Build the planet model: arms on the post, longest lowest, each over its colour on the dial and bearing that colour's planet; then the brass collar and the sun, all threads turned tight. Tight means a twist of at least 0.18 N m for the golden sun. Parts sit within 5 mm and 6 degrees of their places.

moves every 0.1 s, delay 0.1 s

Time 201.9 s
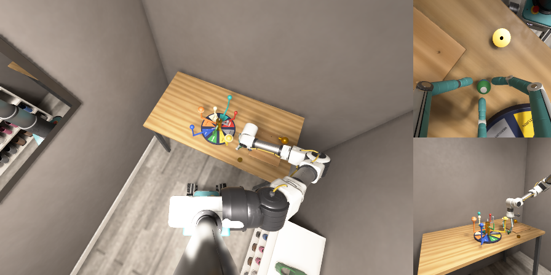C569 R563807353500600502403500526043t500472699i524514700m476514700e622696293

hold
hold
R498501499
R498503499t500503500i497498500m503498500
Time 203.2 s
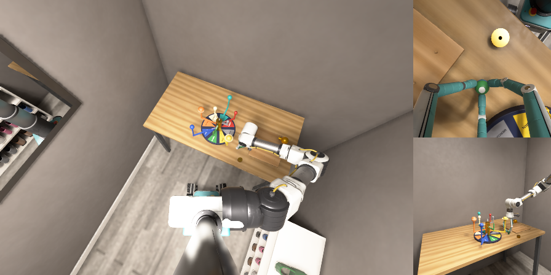C569 R562808353500600500403500526023t500482700i515509700m484509700e621696294

R499497499t500518494i477487490m523487490
R498488499
R498475501
R496456506i478486490
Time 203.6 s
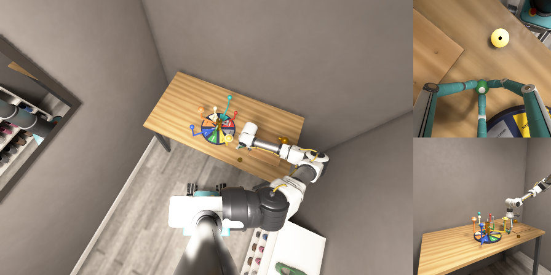C569 R562807353500600500403500526020t500484698i514509699m485508699e622695294

R492441513t500516494
R485433523
R478432533
R469437540e482483536
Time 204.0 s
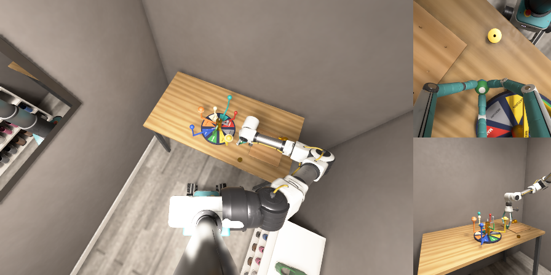C569 R560791357500600501403499526020t500484698i514509699m485508699e623690296

R460441542e474485542
R450447539e467488545
R442451532
R434455519
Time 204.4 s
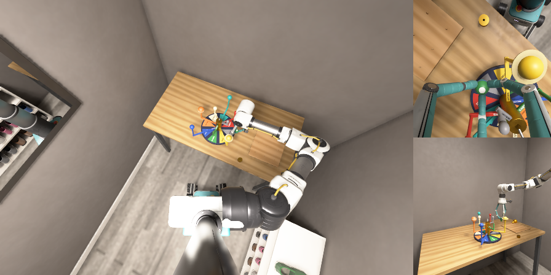C569 R546770372500600500403500526020t500484698i514509699m485508699e612685312

R430459506
R427466491
R430476480
R445492478
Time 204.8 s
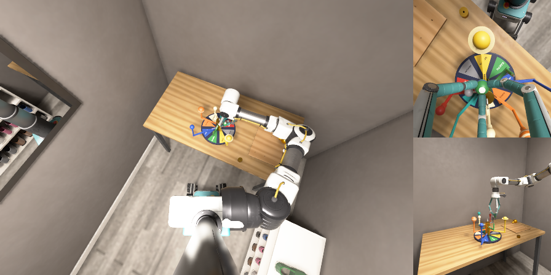C569 R524757374500600500403500526020t500484698i514509699m485508699e598684324

R462506482
R480510488
hold
hold
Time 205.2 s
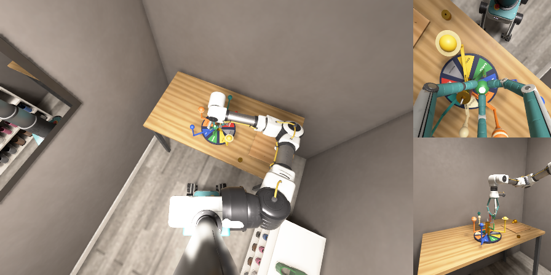C569 R512758369500600500403500526020t500484698i514509699m485508699e593687326

hold
hold
R499506498
R498512498e500502499
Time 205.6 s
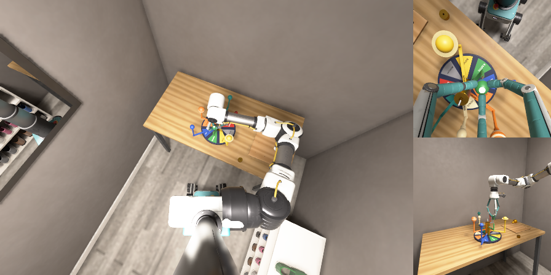C569 R512758368500600500403500526020t500484698i514509699m485508699e593687326

R498516497
R498514498
R498511498
R499508499t500515495m523487490
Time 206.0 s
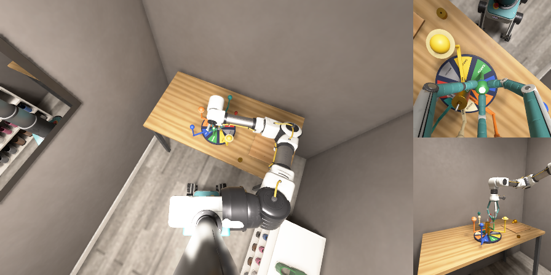C569 R511764368500600500403500526020t500484698i514509699m485508699e593689325

R499507499
R499506499
R497506496503500498500
R496506493505500497500
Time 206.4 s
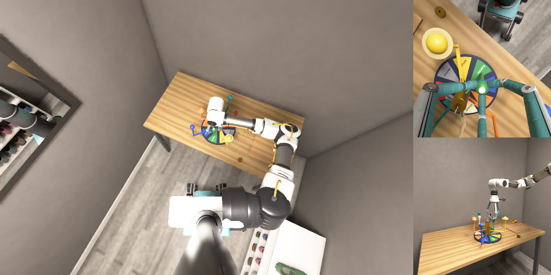C569 R511766368500600501403500526020t500484698i514509699m486508699e593690325

R496508493
R497508495503500499500
R498508497502500499500
R499508498
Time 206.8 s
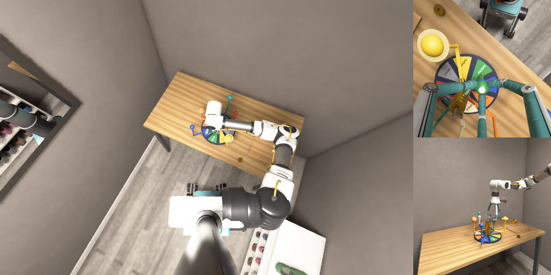C569 R511768367502600505403501526020t500483698i514508699m486508699e592691325

R499507498
hold
hold
R501499503497500501500
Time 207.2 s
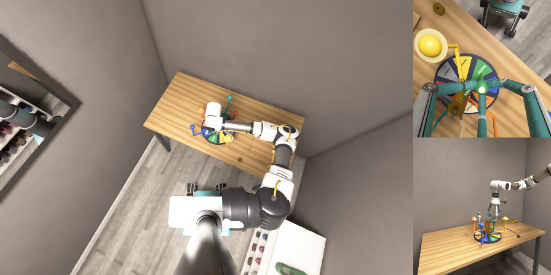C569 R511769367503600506403501526020t500483698i514508699m486508699e592692325

R503495505494500503500t500512497i483490493m517490494
R503493506t500504499i494496498m506497498
R502493504t500499500i500501500m499500500
R500494501t500499500i501501500m499501500
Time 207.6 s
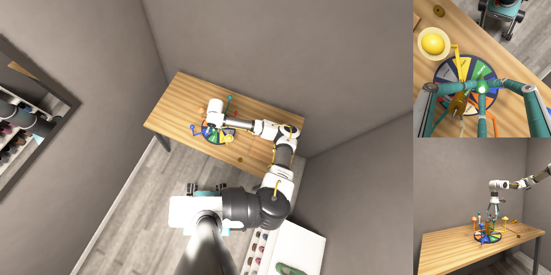C569 R511768368500600501403500526022t500482699i515509699m485508699e592691325

R499493498t500498500i501501500m499501500
R499483495t500498500i502501500m498501500
R501474488500499500500
R506478469500496500500t500492500i508504500m493504500
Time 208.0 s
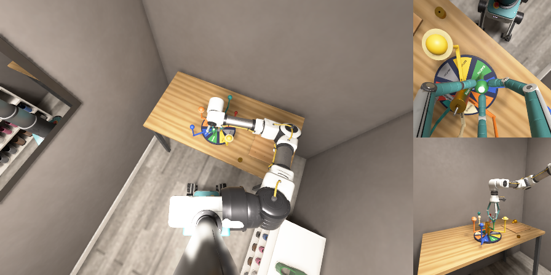C569 R512763367500600500403500525027t500480699i517510700m483510699e594689325

R512490449500493500500i508504500m492504500
R520507436500489500500t500494501
R527520433499486500500t500497501m497502500
R535530437499483499500i501501500e543505462
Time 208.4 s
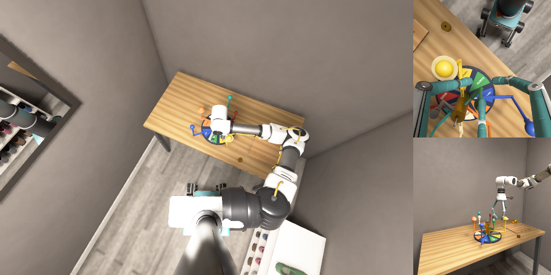C569 R518763349500600501401500515045t500471699i525514700m475514699e604690317

R541536444499481500500
R549539454500480500500
R555541461499480500500
R560541471500482499500
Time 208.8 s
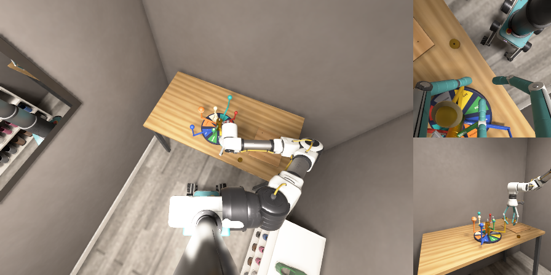C569 R533776333500600500400500493046t500471700i525515700m475515699e618691303

R562542479500484499500
R562543488500487500500
R559544493500490500500
R543540497500494500500
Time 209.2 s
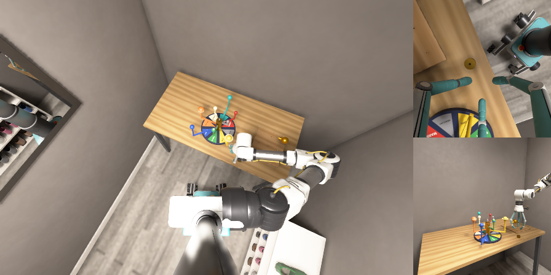C569 R553791328500600500403500477046t500471700i525515700m475515699e629687288

R526535498
R511523499
hold
hold
